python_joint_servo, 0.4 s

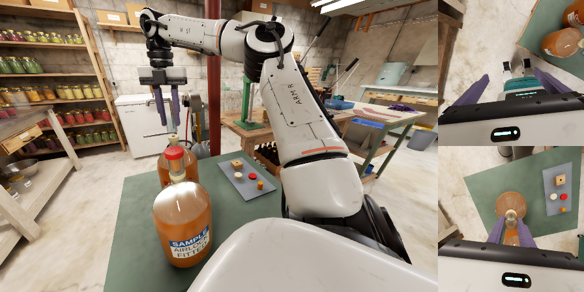R joints -35 143 37 58 -49 101 -116, 502 -408 335, 0 0 -100, -85 -52 0, 35. L joints 157 17 -106 85 -28 102 -114, 301 52 422, 0 0 -100, 0 -100 0, 128. Torso joints 199. Base. Head -59 28. Camera 116 -78 496, 45 -76 -47, -86 -51 0
right.servo_j([-0.616, 2.491, 0.642, 1.017, -0.857, 1.769, -2.028])
right.gripper.move(0.035)
left.servo_j([2.732, 0.295, -1.850, 1.490, -0.486, 1.787, -1.985])
left.gripper.move(0.128)
torso.move(0.199)
base.move(0.000, 0.000, 0.000)
head.move(-1.037, 0.488)

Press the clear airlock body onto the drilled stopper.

right.servo_j([-0.621, 2.457, 0.628, 1.093, -0.868, 1.708, -2.002])
right.gripper.move(0.025)
left.servo_j([2.730, 0.291, -1.852, 1.486, -0.487, 1.788, -1.987])
